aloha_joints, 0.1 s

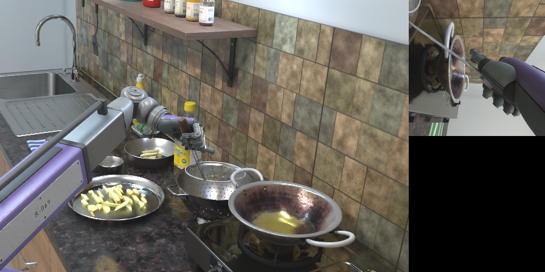R joints -81 102 144 -73 -99 28, 336 540 282, 50 -62 -60, 86 44 27, 0, tips 65 95 79, 21 35 70, 5 30 65, -11 28 62, -27 33 63. Torso joints 663. Camera 612 -576 799, -21 91 -37, 97 25 6
[-1.420, 1.784, 0.144, -1.270, -1.728, 0.480, 0.00, 0.065, 0.095, 0.079, 0.021, 0.035, 0.070, 0.005, 0.030, 0.065, -0.011, 0.028, 0.062, -0.027, 0.033, 0.063, 0.663]

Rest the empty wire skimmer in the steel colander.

[-1.420, 1.760, 0.137, -1.251, -1.733, 0.557, 0.00, 0.064, 0.096, 0.080, 0.022, 0.035, 0.067, 0.005, 0.031, 0.061, -0.011, 0.029, 0.059, -0.027, 0.033, 0.061, 0.663]
